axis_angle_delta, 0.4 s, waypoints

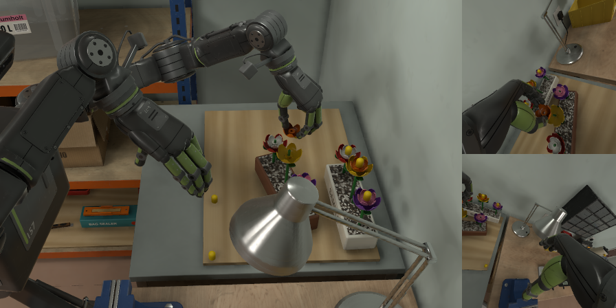R 401 -50 396, 0 0 -100, 97 -25 0, 96, tips 15 -12 123, 21 106 124, 4 106 125, -13 107 122, -28 104 102. L 599 241 251, -7 3 -100, -91 41 8, 24, tips 14 -26 125, 24 -64 126, 7 -65 126, -10 -42 59, -21 -41 53. Base. Camera 567 -610 998, -9 71 -70, 99 12 0

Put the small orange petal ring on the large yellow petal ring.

right position: 0.0 0.0 0.0
left position: 0.0 0.1 -1.2; rotation: -0.60 -0.57 0.57 1.0; gripper: 1.0; thumb: 0.1 -0.8 -0.1; index: -0.1 0.3 0.0; middle: 0.0 0.4 -0.1; ring: 0.0 0.0 0.0; little: 0.0 0.0 0.0
base: 0.0 0.0 0.0
